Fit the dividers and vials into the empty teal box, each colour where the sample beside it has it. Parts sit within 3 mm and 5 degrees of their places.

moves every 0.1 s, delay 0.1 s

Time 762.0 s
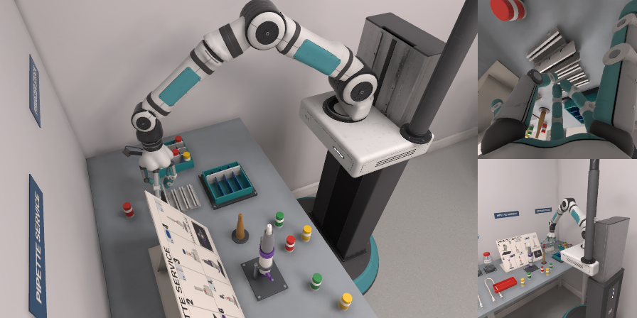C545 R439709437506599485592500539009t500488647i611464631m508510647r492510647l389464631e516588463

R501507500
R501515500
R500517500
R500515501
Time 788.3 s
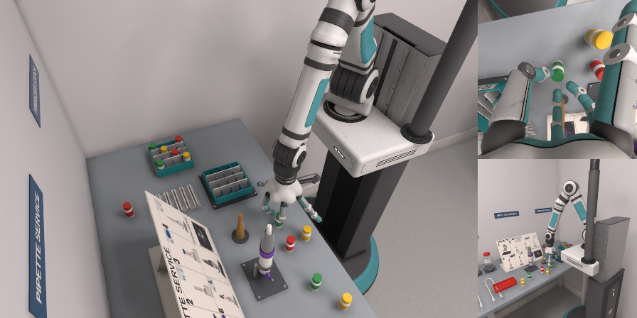C545 R534715412500600500436500423033t500476647i611464631m514520647r486520646l391465633e561560445

R500510501t500505500m497496500r502496500
R501502501t500505500
Rt500505500m496496500r503496500
Rt500505500m496496500r503496500
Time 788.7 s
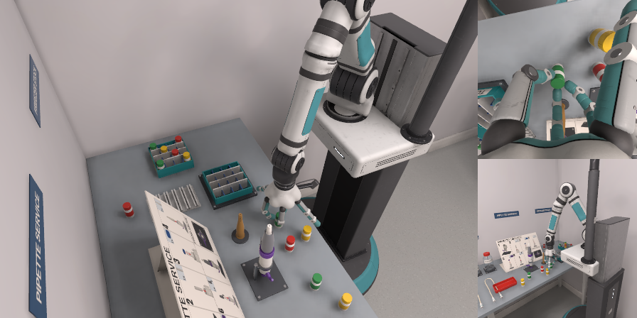C545 R534718412500600500436500423024t500481647i612464630m512516647r488517647l391465633e559561443

Rt500501500m499499500r503496500
Rt500502498m499497498r501499499
Rt500506497i499500500m497495497r502497498l498499498
Rt500510495i496501503m495493496r504495496l501500501
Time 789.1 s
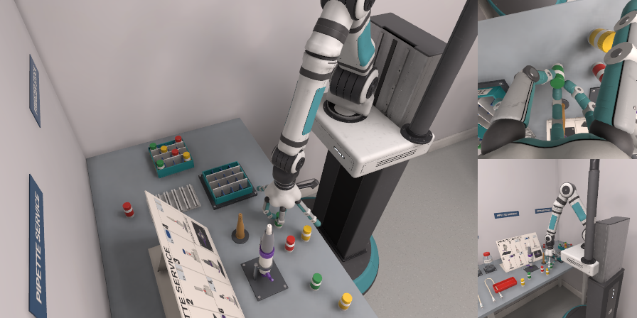C545 R534717412500600500436500423022t500481647i612464630m511515647r489515647l391465633e560561443

Rt500508496i494502505m496495497r503496497l504501503
Rt500507497i495502504l505502504
Rt500506497i497501502l505502504
R500497501i499500501l506502504
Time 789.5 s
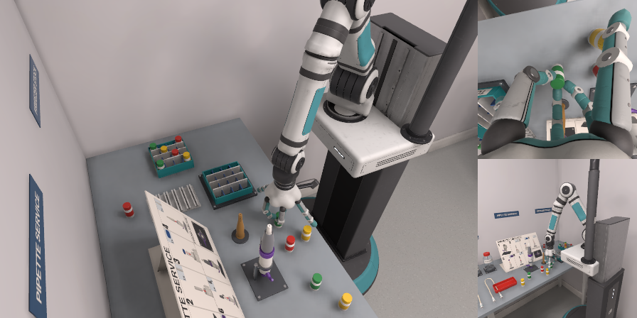C545 R534718412500600500436500423021t500482647i600467640m511515647r489515646l396467637e559561443

R499488502
R497478505t500507497i501500499m496494497l505501503
R490471515498503502500l506502503
R482467526497505503500t500507496l506502503
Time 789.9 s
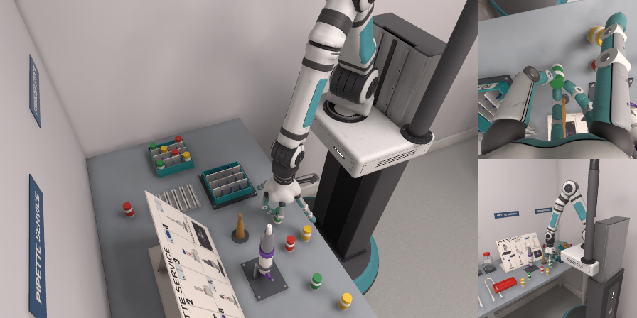C545 R532711413499600499435499424021t500482647i599468641m511515647r489515646l402468640e562559448

R475468534498507502500r504495497l506502503
R471473538499508502500t500508496i503499498m495493496l506502503
R469480541500508501500t500509496r504494497
R468487543502509500500
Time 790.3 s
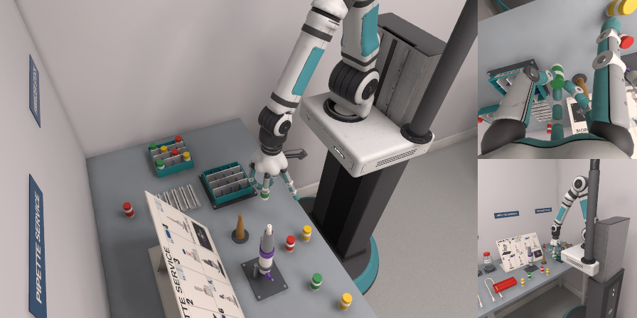C545 R521698429496600496428494431020t500483646i596469643m511515647r489515646l409471644e570552464

R468497540503509498500
R472505535503507497500
R481511524502505498500
R490513513501503499500
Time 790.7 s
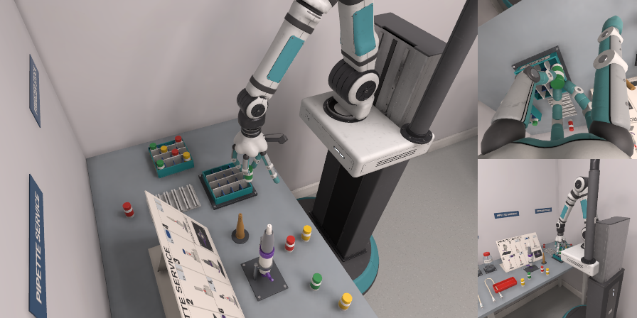C545 R508699446500600499419499441020t500483647i597469642m511515647r489515646l411471645e564553468

R497511505
R500507501
R500503501
R500501501
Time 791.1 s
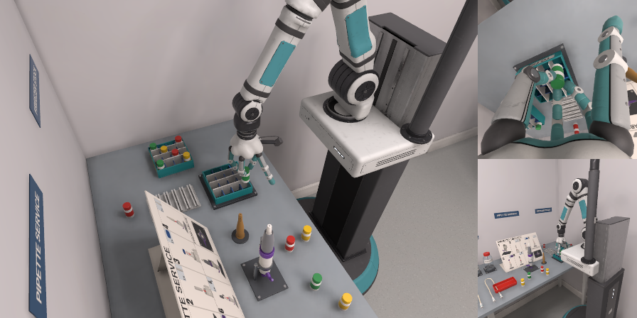C545 R507702447500600500419500442020t500483647i597469642m511515647r489515646l411471645e560555467

hold
hold
hold
R501505501
R502511501
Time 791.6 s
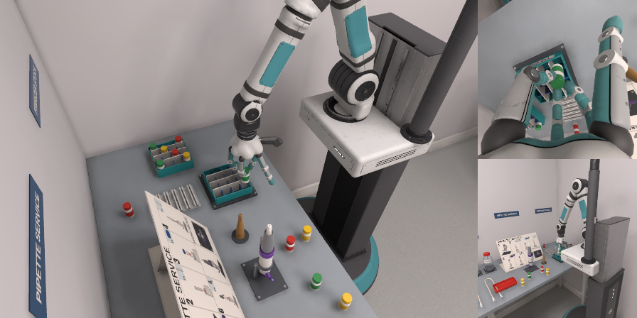C545 R507703447500600500419500442020t500483647i597469642m511515647r489515646l411471645e559555467

R502514501
R501514501
R500514501
R500516501
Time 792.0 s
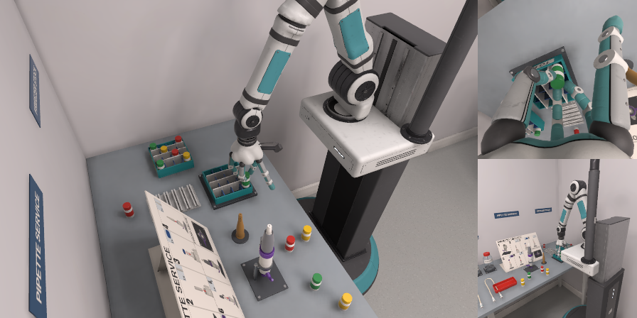C545 R508710447500600500419500442020t500483647i597469642m511515647r489515646l411471645e553558464

R501518501
R500517501
R500510501
hold
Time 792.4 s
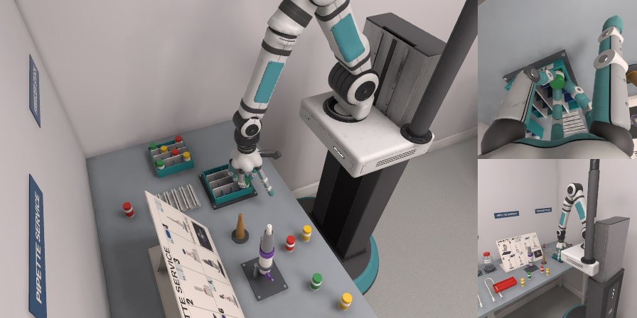C545 R507717447500600500419500442020t500483647i597469642m510515647r489515646l411471645e547561462

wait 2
Rt500506497m496494497r504496498
Rt500502499i501500500m499498499r501498499
Rt500499500m500501500r499500500
Rr499501500
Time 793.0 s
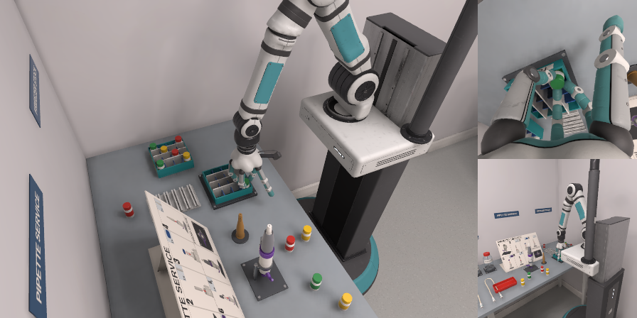C545 R507717447500600500419500442022t500482647i597469642m511516647r488516646l411471645e547561462

Rt500499500m501501500
Ri499500501r500501500
Rt500497500i500500501m502503500r498503500l498499499
Ri501500500
Rt500497500i504499497m501502500r499502500l493498497
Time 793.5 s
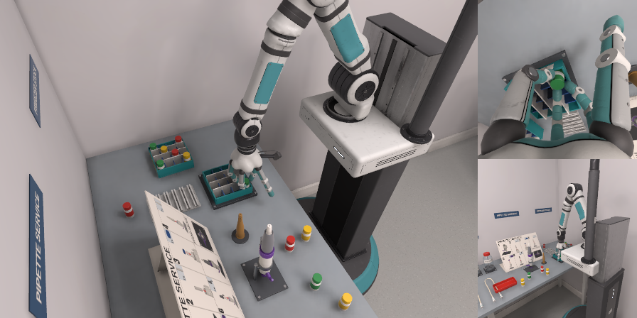C545 R507717447500600500419500442028t500479647i598469642m513518647r486518646l410471645e546561462

Ri509497493m501500500r501500500l487496492
Ri511496491r501499500l486495491
Ri509497493l487496491
R500497501t500499500i507497494m501501500r499501500l490497492
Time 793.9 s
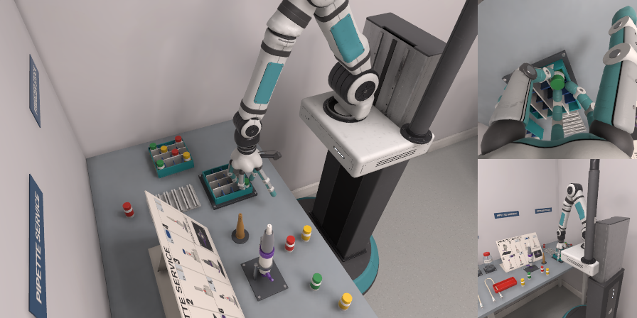C545 R508717447500600500419500442029t500477647i607466635m513518647r487518647l397466637e546561462

R501487501t500498500l493498494
R503477498500498501500i502499498
R512472484498492504500i502500498
R521473468497485506500
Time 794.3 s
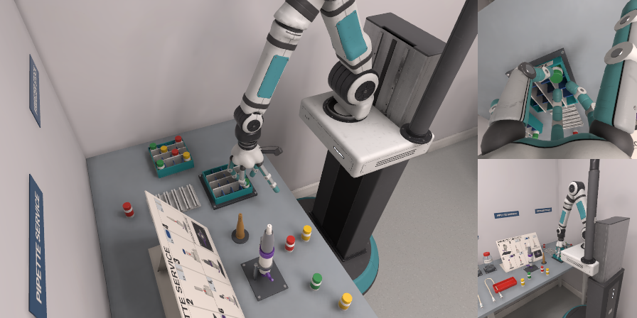C545 R508710445498600499421498439032t500476647i612464630m514519647r486519647l389464630e552558464

R528478457496480507500l499500499
R531485452496478506500i503499497
R532489451497477504500
R531491450498477502500
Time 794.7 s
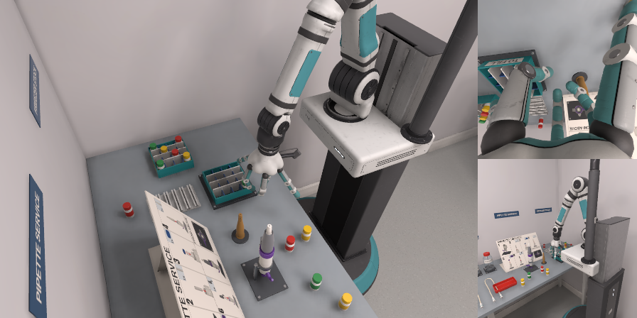C545 R520702425489599493443488419032t500475647i611464631m514519647r486520647l388464629e567553463

R531494450501477499500i502499498
R531497450504476496500
R530502451506477495500
R527506455506479495500
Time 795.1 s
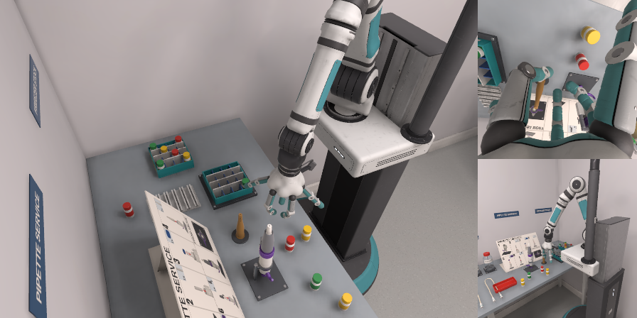C545 R533699403494600494475493403032t500475647i613463629m514519647r486520647l387464629e572553456

R518512469505486495500
R510516484503493497500
R504514495
R501508500
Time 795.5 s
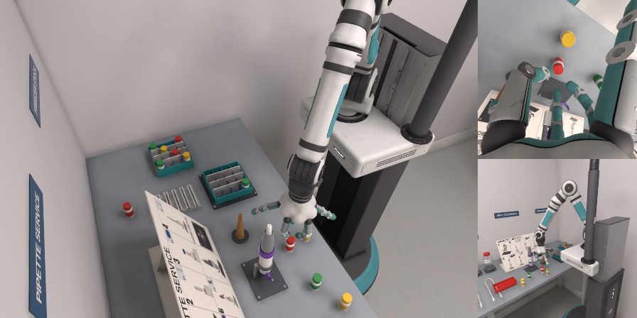C545 R540705390499600501493501400032t500475647i613463629m514519647r486520647l387464629e569559443

R500503501
R500501501
R500500501500499500500
hold
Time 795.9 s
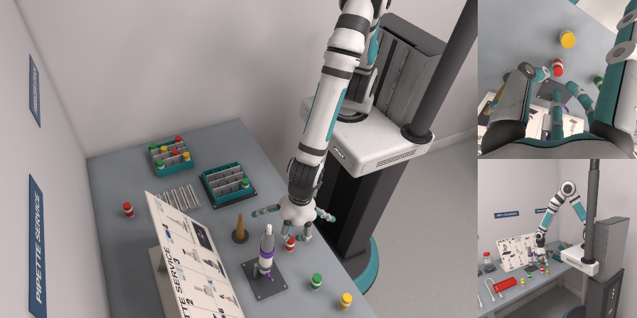C545 R540707390500600500493500400032t500475647i613463629m514519647r486520647l387464629e568560441

hold
R500511501
R499523501
R499524500
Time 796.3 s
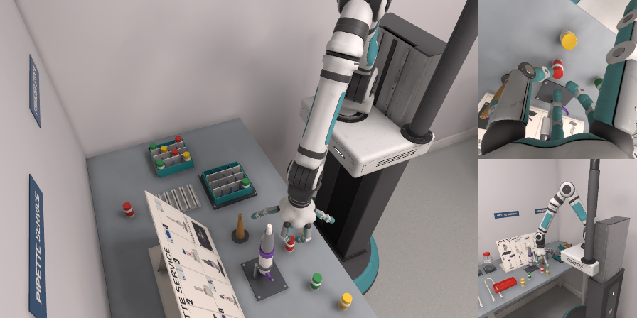C545 R540712390500600500494500400032t500475647i613463629m514519647r486520647l387464629e566563437

R499518500t500503500m498498500r501499500
R500510501t500506500m496495500r503496500
hold
Rt500506499m496495499r503496500
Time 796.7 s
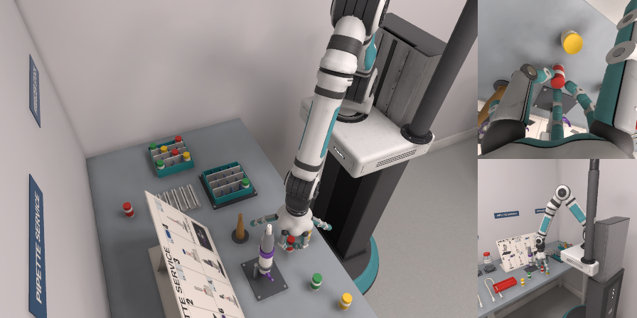C545 R540718390500600500494500400026t500479647i613463629m512517647r487518647l387464629e563565433

Rr503496500
Rt500501499m499498499r503496500
Rt500503498i499500501m498496498r501498498
Rt500507497i498501502m496494497r503496497l503501503
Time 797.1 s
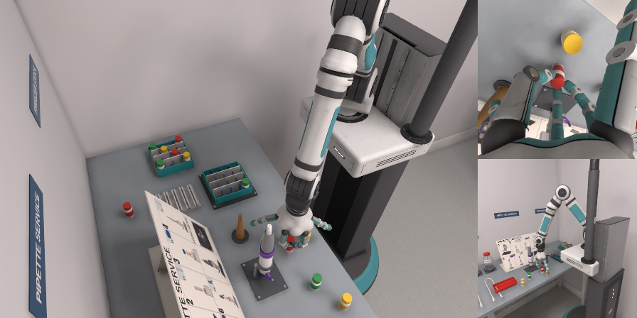C545 R540718390500600500494500400022t500480647i613463629m511515648r489515648l387464629e563565433

Rt500508496i494502506l506502505
Ri493502506m496494497
R500496502i493502506l506502505
R500487504500501500500t500507497i494502504l506502505
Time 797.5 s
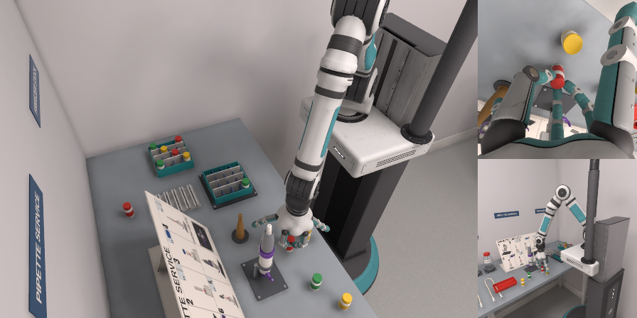C545 R540717390500600500494500400020t500482646i605466636m510515647r489515647l393466634e564565434

R498477509500502500500i496501503l506502504
R490472524500506500500l506502504
R483471539500510500500i496501503l507502504
R479473548500513500500i498501501m496493496r503495497l507502504
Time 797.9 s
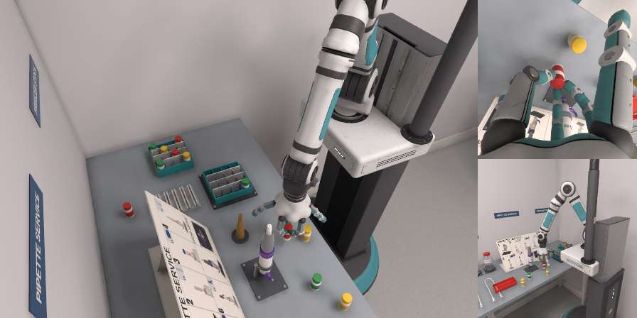C545 R537708397500600500487500401020t500482647i602467639m510515647r489515647l400468639e566560442

R478475551500514500500t500508496m495493496l507502504
R477477552500514500500t500509495m495492495r504494496l506502503
R474480551500514500500i496501502l505501503
R463487541501515500500i495502503
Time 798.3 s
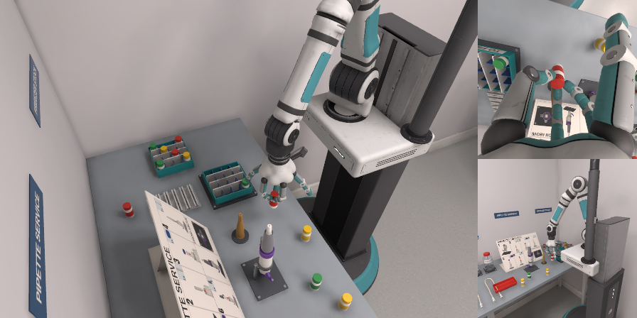C545 R527697420500600499466499406020t500482647i599468640m510515647r489515646l408470643e570553460

R451494529501516500500i494502503
R443498520501516500500i495502503
R440500515501515501500
R441502513501514501500i496501502l501501500
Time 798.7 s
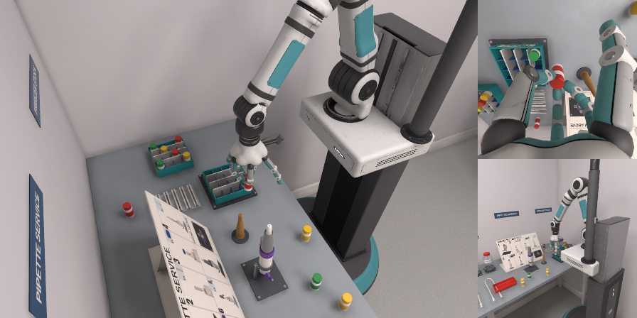C545 R502694433500600499443500418020t500482646i592470644m510515647r489514646l410471645e561554464

R446505512501513501500i498500501
R462510509501510501500
R478513505500506501500
R491511502
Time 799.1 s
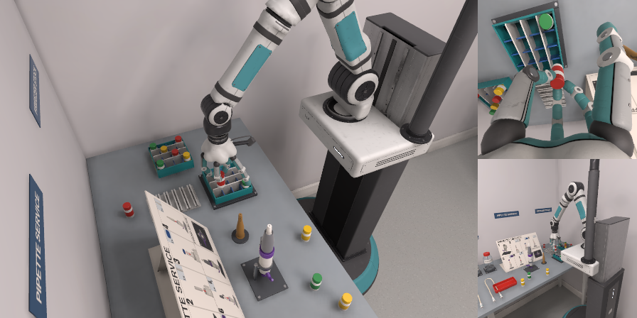C545 R485699437500600500431500428020t500482646i590470645m510515647r489514646l411471645e548560462

R497507501
R500504500
hold
R501500501
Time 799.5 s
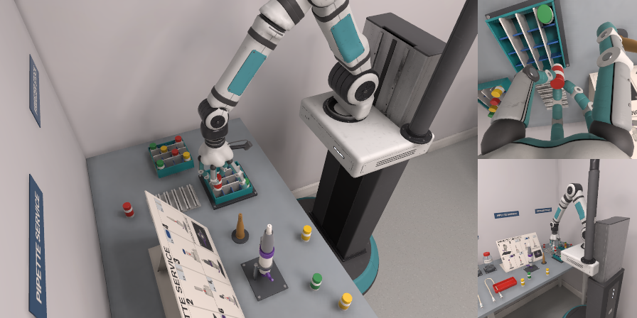C545 R484701437500600500431500428020t500482646i590470645m510515647r489514646l411471645e547561462

hold
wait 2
R501505501
R502510501
R502512501
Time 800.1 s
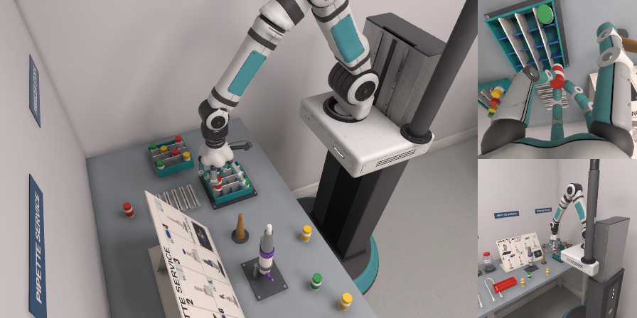C545 R484703437500600500431500428020t500482646i590470645m510515647r489514646l411471645e545562461

R501511501
R501511501
R501512501
R500513501
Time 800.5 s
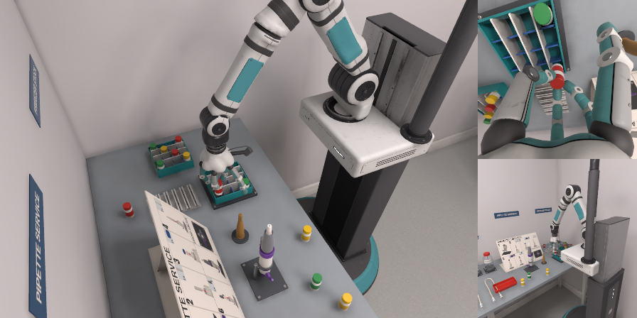C545 R485708437500600500431500428020t500482646i590470645m510515647r489514646l411471645e543564460

R500515501
R501516501
R501515501
R500509501
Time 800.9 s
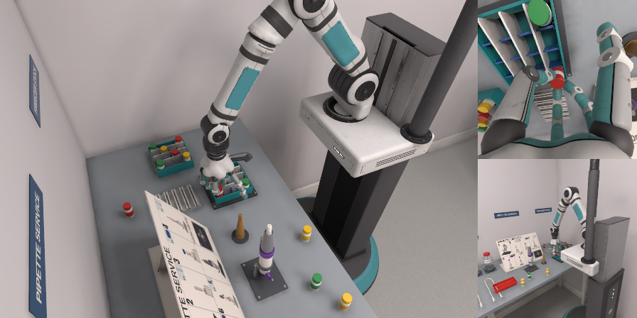C545 R485715437500600500431500428020t500482646i590470645m510515647r489514646l411471645e538567458

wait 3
Rt500505498m498496498r502497499
Rt500499500m500499500r500499500
Rm500501500r500501500
Rm500501500r500501500
Rt500500499m501501500r499501500
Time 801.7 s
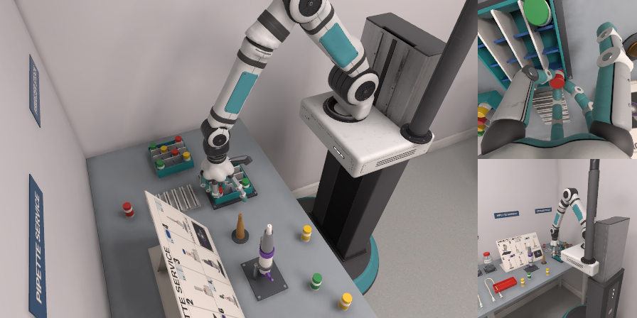C545 R485717437500600500431500428022t500480647i590470645m511515647r489515646l411471645e536569458

Rt500499500i501500499m501501500r499501500l498499499
Rt500497500m502502500r498502500
hold
Rt500499500i509497495r499501500l491497495
Ri513496492l485495491
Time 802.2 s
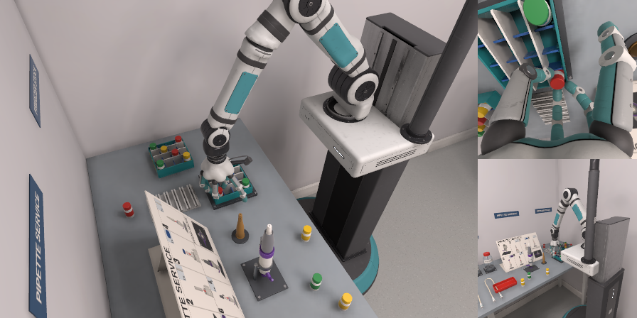C545 R485717437500600500431500428028t500478647i593470643m513518647r487518646l408470643e536569458

Ri513496492l484495490
Ri512496491r500501500l487496491
R501492501t500498500i510497492m501502499r499502500l492497493
R501481501l495498496
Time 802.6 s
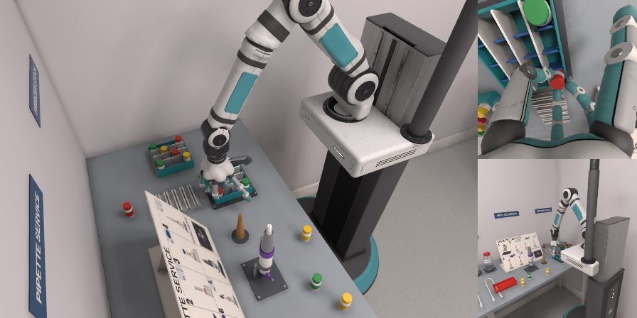C545 R485716437500600500431500428029t500477647i609465633m513518647r487518646l389464631e537568458

R511474496499498502500t500498500
R529472487498495505500i502499498m501501500r499501500l496499496
R543475480496493506500
R550481476495491507500
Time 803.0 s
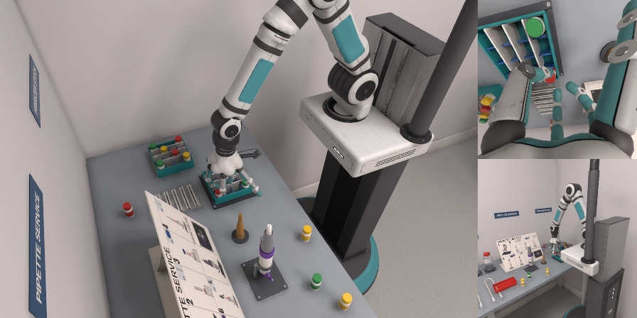C545 R493706433494600498435495424032t500476647i612464630m514520646r486520646l389464631e547561459

R552487475496490506500
R553489474497491503500l498499498
R553492474497491500500
R554496474498490498500l497499497
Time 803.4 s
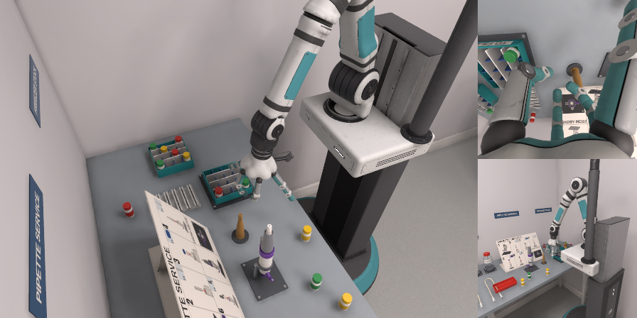C545 R518700419488599491448486416033t500476647i613463629m514520646r486520646l389464631e569553461

R554499474501490497500
R554500473503490495500
R552501473505490494500
R549503474506491494500
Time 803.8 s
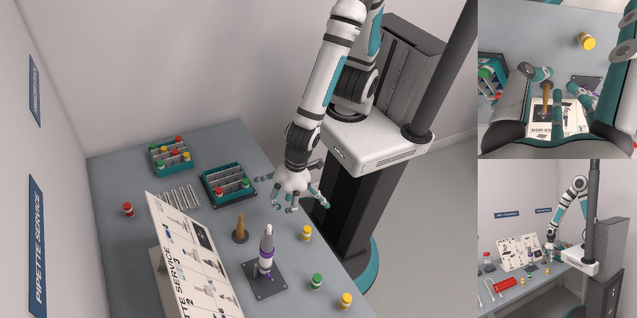C545 R542700406494600494461492408033t500476647i613463629m514520646r486520646l389464631e575552458

R540509479506493495500
R525515487504495496500
R511515494
R503511499
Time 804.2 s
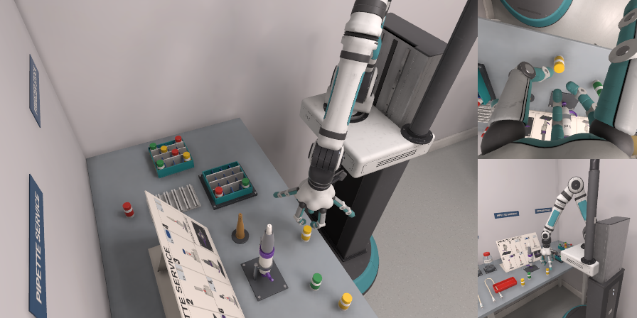C545 R554704400499600500468500405033t500476647i613463629m514520646r486520646l389464631e576555450

R500506501
hold
R500500501500500500500
R500500501
hold
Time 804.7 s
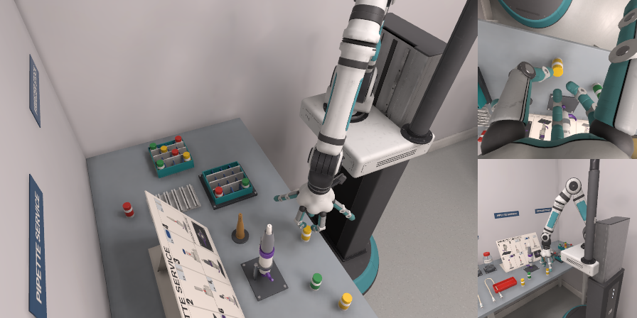C545 R554707399500600500468500405033t500476647i613463629m514520646r486520646l389464631e574556447

hold
R499511501
R499522500
R499524500
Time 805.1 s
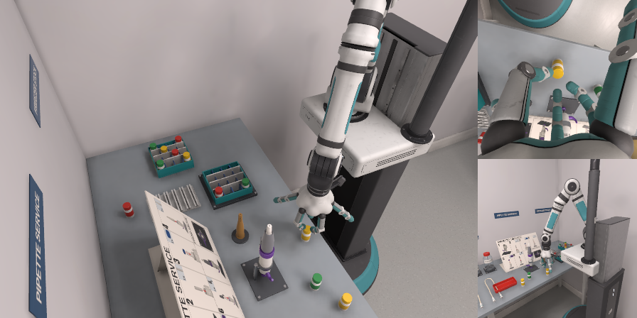C545 R554712399500600500468500405033t500476647i613463629m514520646r486520646l389464631e572559442

R500518501t500502500m499499500r501499500l498499498
R500509501t500505500m498496500r503496500
R500502501
Rt500505500m497496500r503496500l499500499
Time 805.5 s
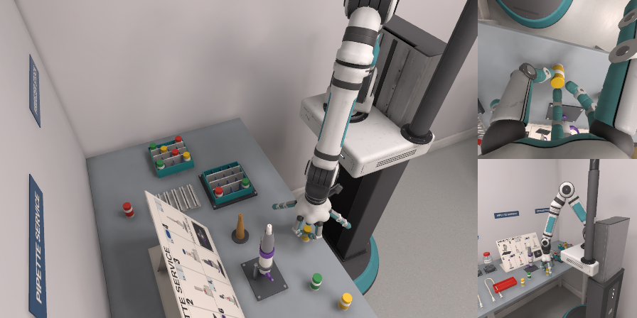C545 R553717399500600500468500405026t500480647i613463629m513517646r488517647l388463630e570561437

Rt500505500m497496500r503496500
Rt500505500m497496500r503496500
Rt500502499m499499499r501498499
Rt500505497i497501503m497496497r503496497l501500500
Rt500508494i494502505m495494495r505494495l503501503
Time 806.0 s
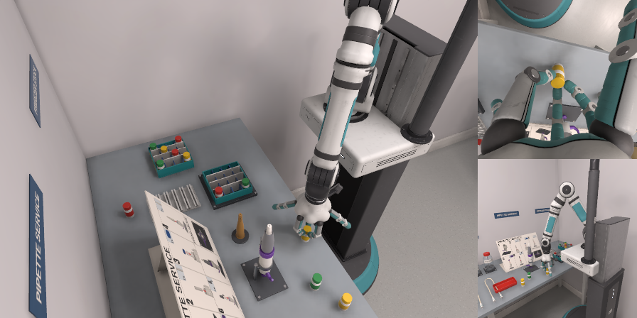C545 R553717399500600500468500405021t500482648i613463629m512516647r489515648l389464631e570561437

Rt500509495i494502505l506502505
Ri494502505l506502505
Rt500508496i494502505l506502504
R500497501i494502505l505502504
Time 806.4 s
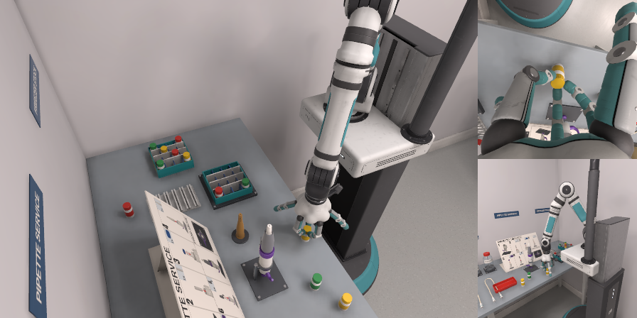C545 R553717399500600500468500405020t500483646i607465634m511515646r489515646l395466636e570561437

R499488503i494502504l504501503
R495477506500502500500i494502504l504501503
R483471516499508501500i494502504l501500501
R471470527498513501500i494502503
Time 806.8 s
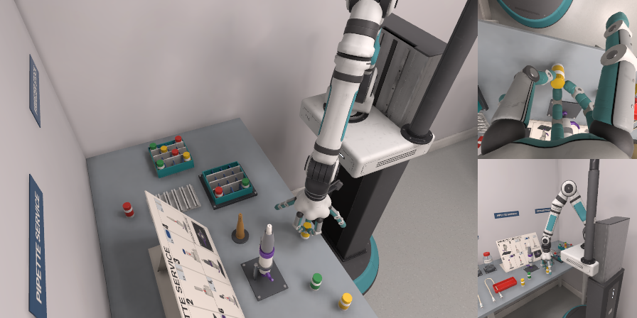C545 R551711401500600499465499406020t500483646i598468640m511515646r489515646l401468641e572557446

R463472533497516501500
R460475536498517502500
R459477538499518502500i496502502
R458480538500519501500
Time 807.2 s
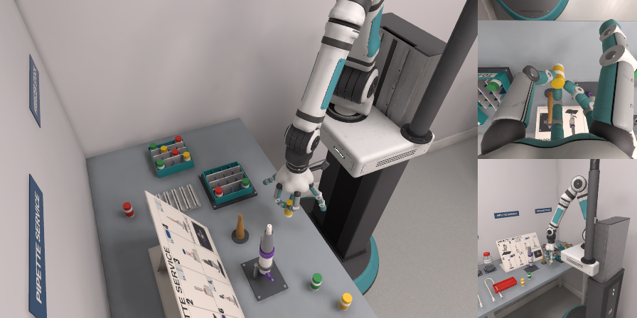C545 R538700414498600496446495416020t500483646i593470643m511515646r489515646l402468641e574552460

R456488539500519501500
R455495540501519501500
R454498540502520499500
R454500540502520498500
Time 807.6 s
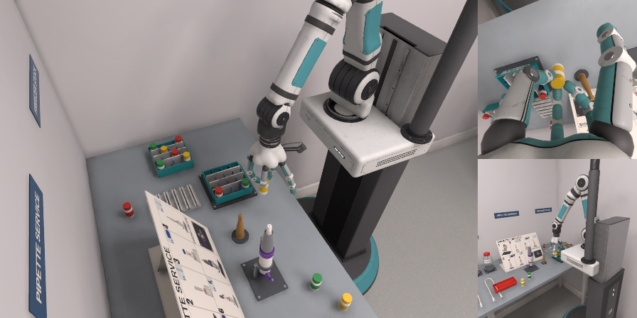C545 R517694433496600497422495438020t500483646i590471645m511515646r489515646l402468641e571551468

R456503538502519498500
R461506535502517498500
R473510525502512499500
R484513514501507500500
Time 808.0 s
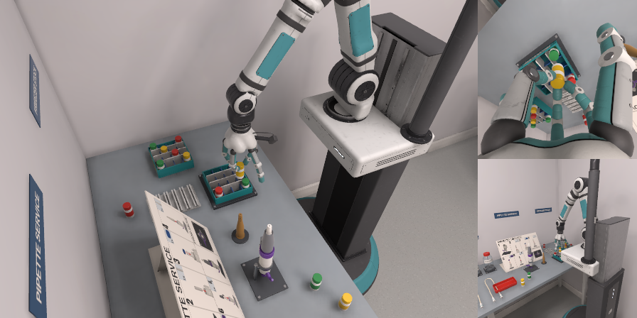C545 R501695448500600499409499459020t500483646i590471645m511515646r489515646l402468641e562554469

R493512506
R498508503
R501503501
R501501501
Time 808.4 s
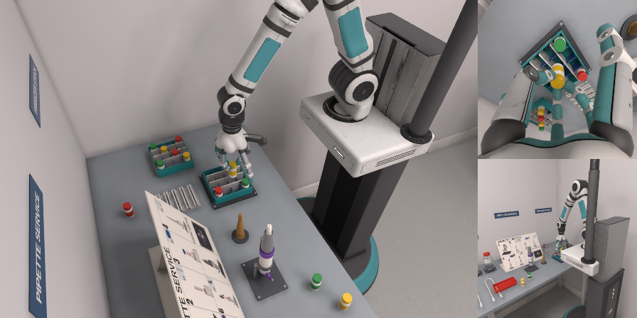C545 R496701451500600500407500464020t500483646i590471645m511515646r489515646l402468641e555556468

hold
hold
hold
R501505501
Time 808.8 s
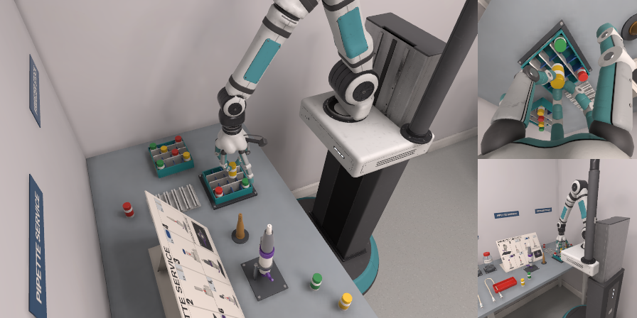C545 R496701451500600500407500464020t500483646i590471645m511515646r489515646l402468641e555556468

R502510501
R502511501
R500511501
R500511501
